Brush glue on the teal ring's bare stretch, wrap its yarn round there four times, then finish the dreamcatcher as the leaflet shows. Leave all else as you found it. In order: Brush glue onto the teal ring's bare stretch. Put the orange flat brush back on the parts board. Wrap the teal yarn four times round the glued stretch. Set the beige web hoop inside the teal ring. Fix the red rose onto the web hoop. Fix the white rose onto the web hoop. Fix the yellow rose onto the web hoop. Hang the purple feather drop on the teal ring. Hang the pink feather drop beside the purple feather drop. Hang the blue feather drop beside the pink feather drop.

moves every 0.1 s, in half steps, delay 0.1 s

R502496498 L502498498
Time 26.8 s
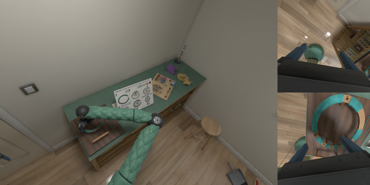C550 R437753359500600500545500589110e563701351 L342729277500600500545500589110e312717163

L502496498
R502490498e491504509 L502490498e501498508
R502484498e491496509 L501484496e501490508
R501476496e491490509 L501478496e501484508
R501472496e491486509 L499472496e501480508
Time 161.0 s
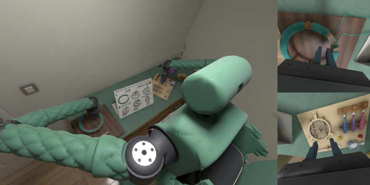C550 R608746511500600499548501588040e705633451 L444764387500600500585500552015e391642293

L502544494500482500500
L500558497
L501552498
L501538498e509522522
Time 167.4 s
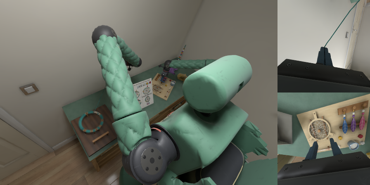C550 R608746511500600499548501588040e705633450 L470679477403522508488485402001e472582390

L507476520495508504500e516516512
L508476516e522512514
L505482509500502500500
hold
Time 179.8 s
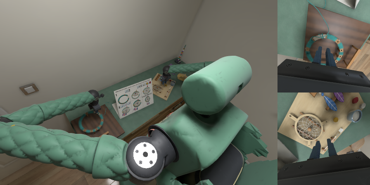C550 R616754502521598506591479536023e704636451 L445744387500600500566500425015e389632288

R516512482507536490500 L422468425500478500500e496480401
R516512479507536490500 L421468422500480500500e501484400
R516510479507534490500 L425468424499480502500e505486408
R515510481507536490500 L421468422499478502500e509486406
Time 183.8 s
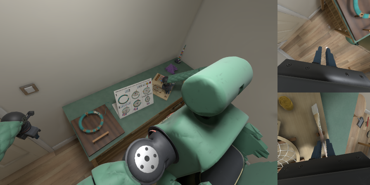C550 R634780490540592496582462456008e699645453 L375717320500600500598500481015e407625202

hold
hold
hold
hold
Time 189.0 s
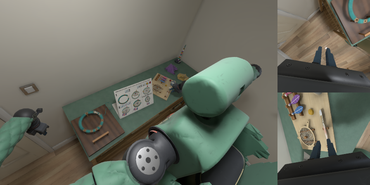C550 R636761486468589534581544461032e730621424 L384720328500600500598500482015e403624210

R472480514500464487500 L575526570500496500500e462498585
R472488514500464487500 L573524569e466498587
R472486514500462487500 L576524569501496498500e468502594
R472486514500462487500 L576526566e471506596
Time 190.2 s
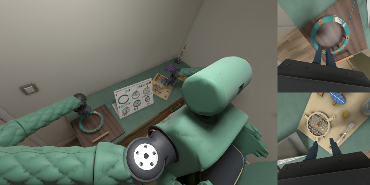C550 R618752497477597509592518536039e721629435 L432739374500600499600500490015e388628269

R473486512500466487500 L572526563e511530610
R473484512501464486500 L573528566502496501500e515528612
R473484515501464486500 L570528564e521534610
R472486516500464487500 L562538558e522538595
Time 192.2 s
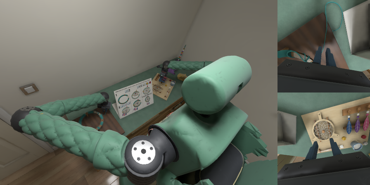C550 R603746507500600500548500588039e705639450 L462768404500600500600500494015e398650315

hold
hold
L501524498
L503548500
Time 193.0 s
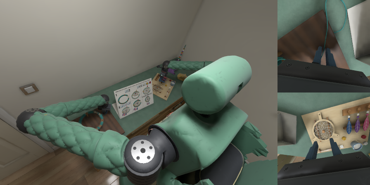C550 R603745507500600500548500588039e705639450 L463778405500600500600500494015e400656316

L500506497
hold
L500500497500500500497
Le506502515
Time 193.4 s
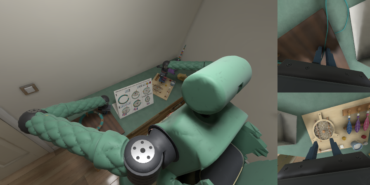C550 R603745507500600500548500588039e705639450 L463780405500600500600500494015e400657317

L500500497500500500496
hold
L502500497500500500497
hold
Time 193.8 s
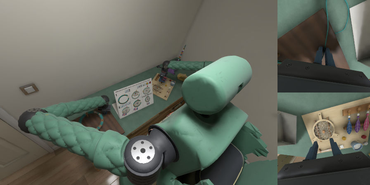C550 R603745507500600500548500588039e704639450 L462780405500600500600500495011e400657317

L501500496500500500497
hold
L500500497
hold
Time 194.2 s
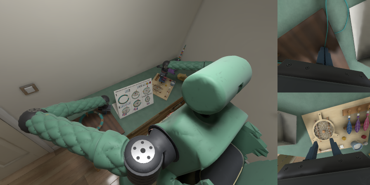C550 R603745507500600500548500588039e705639450 L463780405500600500600500495002e400657317

hold
L501486508501502498500
L501476521503506500500
L502480534508514499500
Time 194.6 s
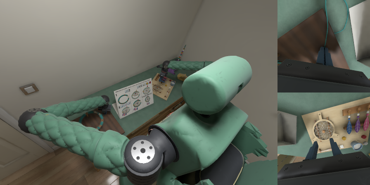C550 R603745507500600500548500588039e705639450 L463779405500600500600500494002e400657317

L503492542512522497500
L502498547514528495500e511498529
L501498548515530497500e512500530
L501498551515532497500
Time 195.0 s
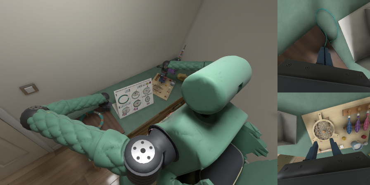C550 R603745507500600500548500588039e705639450 L463777415503600507598499479002e401655321

L503500548515530497500
L502498540512524497500
L501498528510518497500
L499496514507510498500
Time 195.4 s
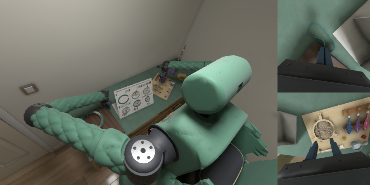C550 R603745507500600500548500588039e705639450 L464777425508598516591500458002e403656324

hold
hold
hold
hold
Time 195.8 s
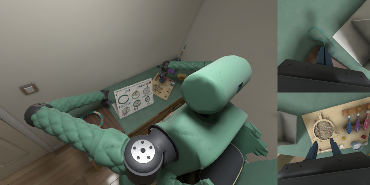C550 R603745507500600500548500588039e705639450 L463777428510598519589500454002e403656324

hold
hold
hold
hold
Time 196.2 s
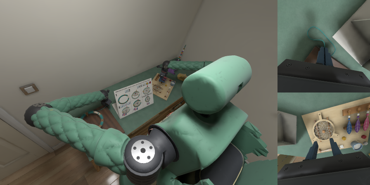C550 R603745507500600500548500588039e705639450 L463777428510598519589500454002e403656324

L500498497
hold
hold
hold
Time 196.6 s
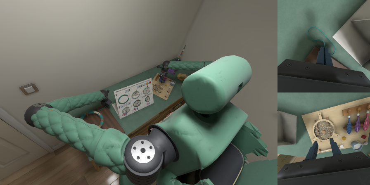C550 R603745507500600500548500588039e705639450 L463777428510598519589500454002e403656324

L507494500
L513490503
L516488502
L516488502
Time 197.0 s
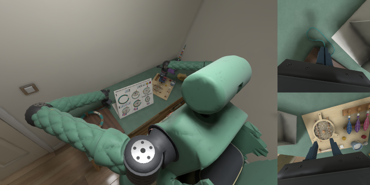C550 R603745507500600500548500588039e705639450 L465776428510598519589500454002e403656325

L516488502
L515488504
hold
hold
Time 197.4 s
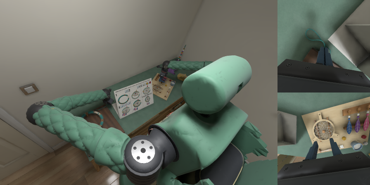C550 R603745507500600500548500588039e705639450 L468774430510598519589500454002e404656327

R500496497
hold
L501498498
L504498501506504495500e504506505
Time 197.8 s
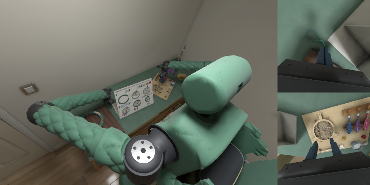C550 R603745507500600500548500588039e705639450 L468774430510598519589500454002e404656327

L509500505515508491500
L510500507520510490500
L511500509523510487500
L510500507519510489500
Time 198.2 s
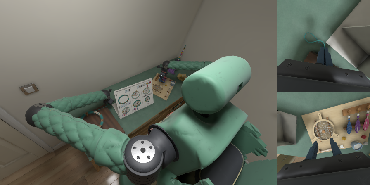C550 R603745507500600500548500588039e705639450 L470775431516595526587500450002e403657324

L508500503513506493500
L506498502508504496500
hold
hold
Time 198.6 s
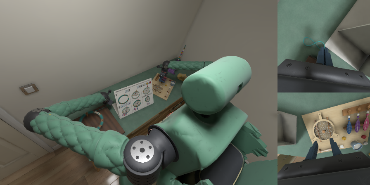C550 R603745507500600500548500588039e705639450 L472775433523591535584500445002e402661320

hold
L505500504504502498500
L508502509506504495500
L511502509508504493500
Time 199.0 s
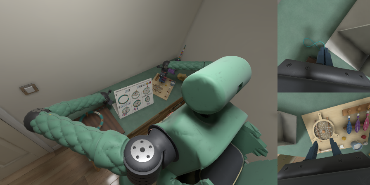C550 R603745507500600500548500588039e705639450 L472775434524590536583500445002e403661320

L511500509509504495500
L506500505
hold
hold
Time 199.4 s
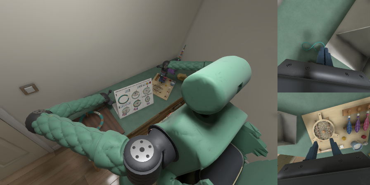C550 R603745507500600500548500588039e705639450 L474776436528587540582500442002e403663320

hold
hold
L501502498
L500506500
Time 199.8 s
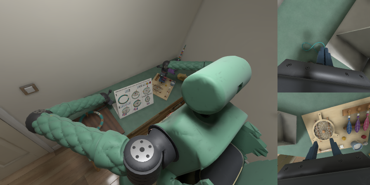C550 R603745507500600500548500588039e705639450 L474776436528587540582500442002e403663320

L500508503e510500523
L500508503e510500523
L500504500e509506517
hold
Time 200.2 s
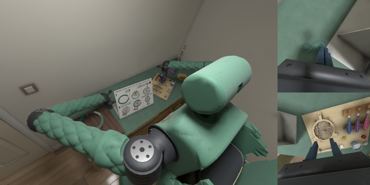C550 R603745507500600500548500588039e705639450 L474778437528587540582500442002e404663322

hold
hold
hold
L500498497500500500540
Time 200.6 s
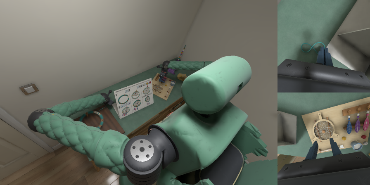C550 R603745507500600500548500588039e705639450 L474779437528587540582500442002e404664321

hold
hold
hold
hold
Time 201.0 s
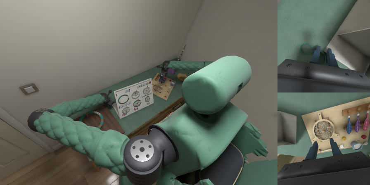C550 R603745507500600500548500588039e705639450 L474779437528587540582500442034e404664322

hold
hold
hold
hold
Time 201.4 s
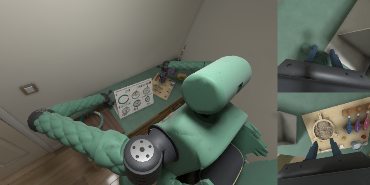C550 R603745507500600500548500588039e705639450 L474779437528587540582500442042e404664322

hold
R500524497 L485468483
R500554497 L470438467
R499570494e467532520 L457420457
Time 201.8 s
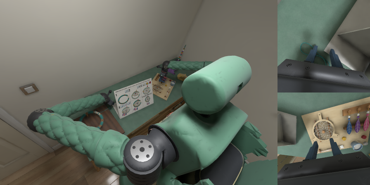C550 R603748507500600500548500588039e704640450 L473777436528587540582500442042e403662320

R501568496e467528520 L455418453497498500500
R500560497502500501500 L451416449491494505500
R501548498 L448416443485490509500e475432463
R501530498 L448422440483488509500e478430466
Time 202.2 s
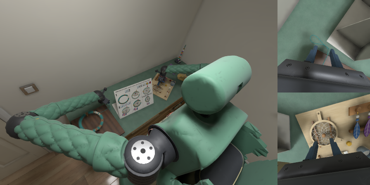C550 R603763507500600500548500588039e700645453 L463759426525589538583500444042e395650307

R500518497 L445426437480486510500
R500508497 L443432433480486510500
L438438427483488509500
L435452420487490507500e488460440
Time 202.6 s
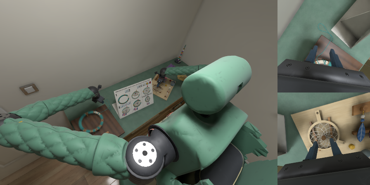C550 R603769507500600500548500588039e698647453 L451743413515595528588499453042e391635296

L432462418488490506500e490464437
L432472415489492504500e492472428
L432478415490494503500e496484424
Re485508509 L432478415492492501500e499486419
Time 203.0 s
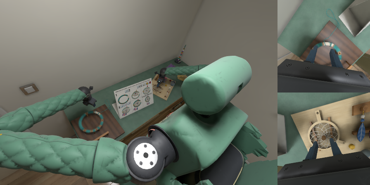C550 R603768507500600500548500588039e698647453 L437735396509597520592500460042e388627278

L430478413493492502500e502488418
L430480414493494502500e505490418
L430476414493494502500e508488420
L433480413493494502500e510490425
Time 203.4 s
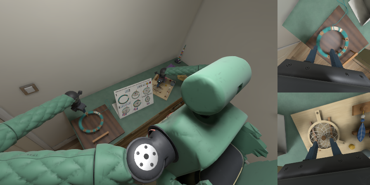C550 R603768507500600500548500588039e698647454 L421730377507599516594499465042e389624256

L432478412493492502500
L430478414492492504500
L430478414492492504500
L432478415493494502500
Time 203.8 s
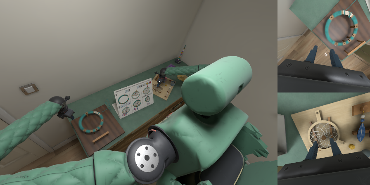C550 R603768507500600500548500588039e698647454 L407726359504599511595499470042e393622236

Re491508505 L432478415493494502500e522496436
L432478415493492502500e522496441
L432478415493492502500e524502443
L433478413493494502500e525506448
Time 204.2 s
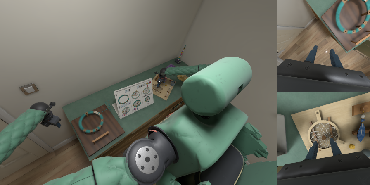C550 R603768507500600500548500588039e698647454 L392722341502600506597499475042e399622218

L435478417492494504500e523504454
L445482427493494502500
L459486445494496501500
L478490470
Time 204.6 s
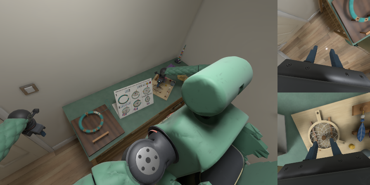C550 R603768507500600500548500588039e697647454 L378717323501600502598500480042e405623205

L493494490499498502500
hold
L503498500
hold
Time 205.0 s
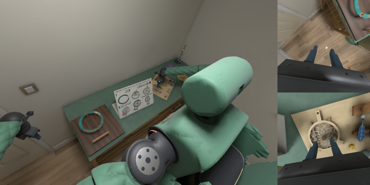C550 R603768507500600500548500588039e697647454 L375717320500600500598500481042e407624202

hold
R504496498
L503496500
hold
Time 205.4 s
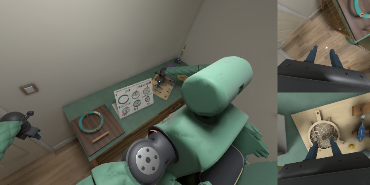C550 R603768507500600500548500588039e697647454 L375717320500600500598500481042e407624202

L503498500
hold
hold
R503524500
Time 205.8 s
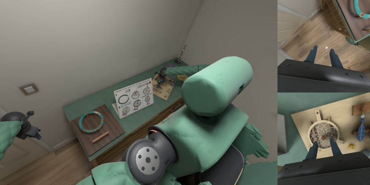C550 R603768507500600500548500588039e697647454 L375717320500600500598500481042e407624203

R504548498
R502548497
R501536498
R500516500
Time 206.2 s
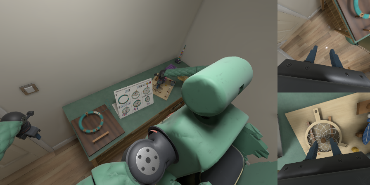C550 R603776507500600500548500588039e695651455 L375717320500600500598500481042e407624203

hold
L502496497
R502498497500500500460
hold
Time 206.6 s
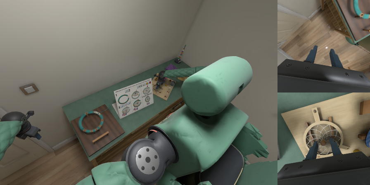C550 R603779507500600500548500588039e694652455 L375717320500600500598500481042e407624202

hold
hold
hold
hold
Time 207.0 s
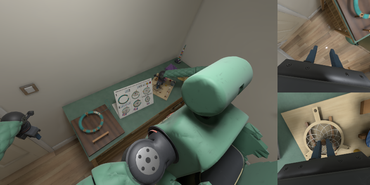C550 R603779507500600500548500588016e694652455 L375717320500600500598500481042e407624203

hold
hold
R501460498
R501422498
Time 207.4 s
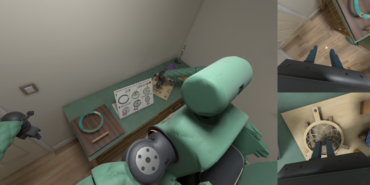C550 R603779507500600500548500588016e694652455 L375717320500600500598500481042e407624202

R504398495
R507392488
R518394471
R527404452
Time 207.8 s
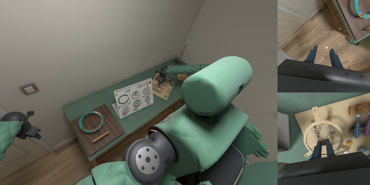C550 R604759506500600500548500588016e702643451 L375717320500600500598500481042e407624202

R534412440
R537420432498502499500
R535420426
R525424421
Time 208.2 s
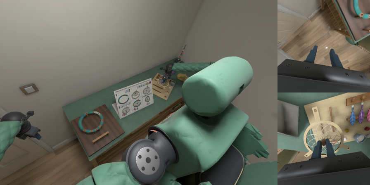C550 R610740494500600501549499587016e714633442 L375716320500600500598500481042e407624203

R506430416499502502500
R486438411499504502500
R462450408500504500500
R447462411498506499500
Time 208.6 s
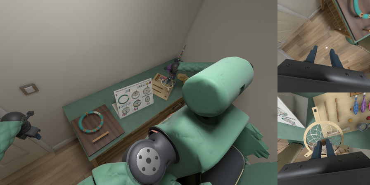C550 R612725476500600501550500587016e723625433 L375716320500600500598500481042e407624203

R435472417498506499500
R427478418499506502500
R421484422499506502500
R421488426500506500500e434538563
